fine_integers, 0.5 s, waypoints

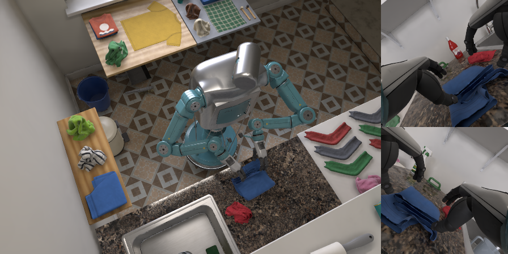R 469 -128 1010, 43 24 -87, 87 16 47, 63, tips 15 8 125, 21 86 125, 4 86 125. L 461 -4 1010, 46 -16 -87, -88 2 -47, 64, tips 15 -7 125, 21 -87 125, 4 -87 125. Base. Camera 709 -567 2539, -36 18 -92, 39 92 3
46917,-12838,101017,17857,22407,6990,6312,1527,791,12456,2100,8591,12533,417,8616,12508,46135,-413,101050,-19403,20659,-6538,6438,1506,-746,12452,2108,-8683,12520,399,-8685,12501,0,0,0

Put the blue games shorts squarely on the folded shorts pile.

58019,-10745,101527,20002,24914,1468,6759,1537,645,12445,2097,8788,12528,419,8831,12511,56877,2171,101580,-22221,22758,-1557,6756,1516,-592,12443,2103,-8780,12510,404,-8798,12492,10,5,0
